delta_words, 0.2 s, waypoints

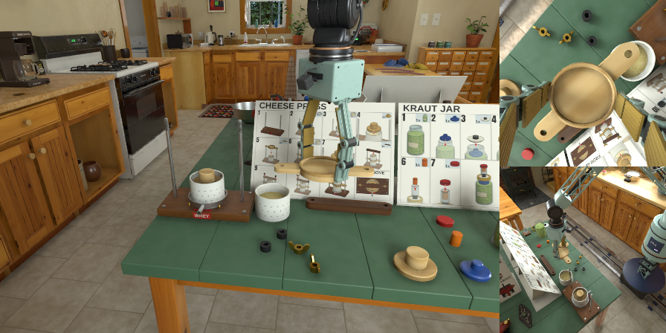R 171 311 713, 1 100 1, -48 0 88, 112. Base. Camera 491, -1 40 91, 100 2 0

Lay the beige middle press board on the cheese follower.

R left 34 up 38 away 8 tipleft 1 close 10 B500500500
